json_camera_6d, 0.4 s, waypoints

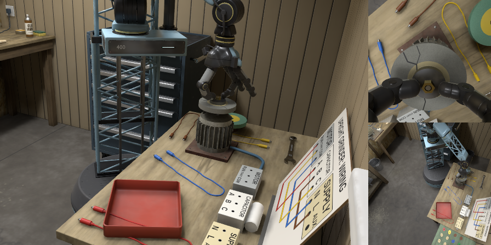R 114 -81 1160, -7 91 40, 85 -15 50, 25, tips 0 -26 158, 30 124 157, 0 22 160, -30 124 157. Base. Camera 575, 7 -91 -40
{"arm": {"position": [0.114, -0.081, 1.160], "rotation": [-0.519, -0.376, 0.768, 0.852, -0.152, 0.501], "gripper": 0.025, "thumb": [0.000, -0.026, 0.158], "index": [0.030, 0.124, 0.157], "middle": [0.000, 0.022, 0.160], "ring": [-0.030, 0.124, 0.157]}, "base": [0.000, 0.000, 0.000]}

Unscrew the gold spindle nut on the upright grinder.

{"arm": {"position": [0.113, -0.081, 1.160], "rotation": [0.283, -0.367, 0.886, 0.956, 0.178, -0.232], "gripper": 0.024, "thumb": [0.000, -0.026, 0.158], "index": [0.030, 0.123, 0.158], "middle": [0.000, 0.023, 0.159], "ring": [-0.030, 0.124, 0.158]}, "base": [0.000, 0.000, 0.000]}
